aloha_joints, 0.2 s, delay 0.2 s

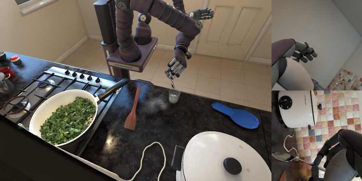R joints 29 14 30 111 82 -97 -104, 423 -477 1093, -46 -65 -61, 58 -74 35, 0, tips 17 33 121, 18 49 123, 6 37 69, -9 35 60, -23 34 54. L joints 6 13 -9 141 135 82 -105, 509 67 1180, 46 -88 9, -79 -46 -41, 114, tips 15 24 137, 21 -109 141, 4 -109 141, -13 -110 136, -28 -111 118. Torso joints 525. Camera 508 -1010 1587, -30 60 -74, 92 38 -7
[0.098, 0.232, -0.151, 2.467, 2.361, 1.433, -1.837, 1.00, 0.015, 0.024, 0.137, 0.021, -0.109, 0.141, 0.004, -0.109, 0.141, -0.013, -0.110, 0.136, -0.028, -0.111, 0.118, 0.502, 0.240, 0.516, 1.943, 1.426, -1.692, -1.823, 0.00, 0.017, 0.033, 0.121, 0.018, 0.049, 0.123, 0.006, 0.037, 0.069, -0.009, 0.035, 0.060, -0.023, 0.034, 0.054, 0.525]

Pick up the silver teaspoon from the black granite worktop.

[0.098, 0.232, -0.151, 2.467, 2.361, 1.433, -1.837, 1.00, 0.015, 0.024, 0.137, 0.021, -0.109, 0.141, 0.004, -0.109, 0.141, -0.013, -0.110, 0.136, -0.028, -0.111, 0.118, 0.502, 0.260, 0.508, 1.974, 1.396, -1.690, -1.776, 0.00, 0.017, 0.036, 0.120, 0.018, 0.046, 0.120, 0.006, 0.037, 0.068, -0.009, 0.035, 0.060, -0.023, 0.034, 0.054, 0.525]
